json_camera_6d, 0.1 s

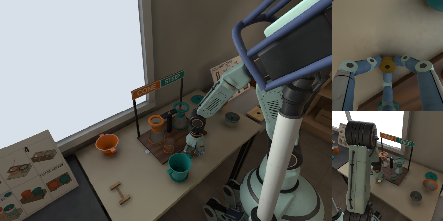R 148 228 1017, 0 77 64, -83 -35 44, 24, tips 0 -21 146, 17 10 145, -16 9 146. Base. Camera 841, 0 -77 -64
{"arm": {"position": [0.148, 0.228, 1.017], "rotation": [-0.561, 0.528, -0.637, -0.828, -0.354, 0.435], "gripper": 0.024, "thumb": [0.000, -0.021, 0.146], "index": [0.017, 0.010, 0.145], "middle": [-0.016, 0.009, 0.146]}, "base": [0.000, 0.000, 0.000]}

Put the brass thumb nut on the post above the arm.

{"arm": {"position": [0.147, 0.218, 1.009], "rotation": [-0.536, 0.544, -0.646, -0.844, -0.342, 0.412], "gripper": 0.009, "thumb": [0.000, -0.013, 0.142], "index": [0.008, 0.005, 0.141], "middle": [-0.007, 0.003, 0.140]}, "base": [0.000, 0.000, 0.000]}
